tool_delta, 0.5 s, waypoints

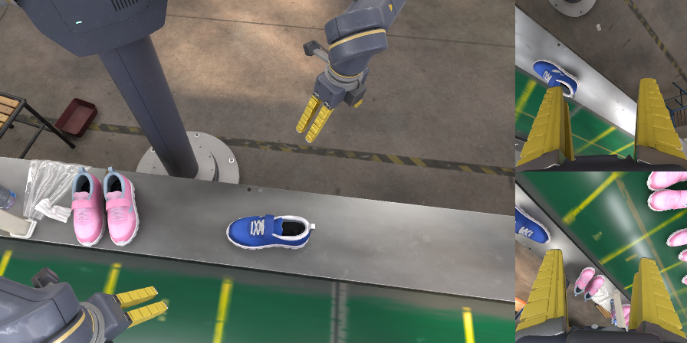R -224 627 -6, 0 100 0, -77 0 -64, 110. L 155 662 422, 0 100 0, 77 0 64, 110. Camera 952, 0 91 40, 100 0 0

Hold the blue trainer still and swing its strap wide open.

R490465510500500500460 L481491510503505493500
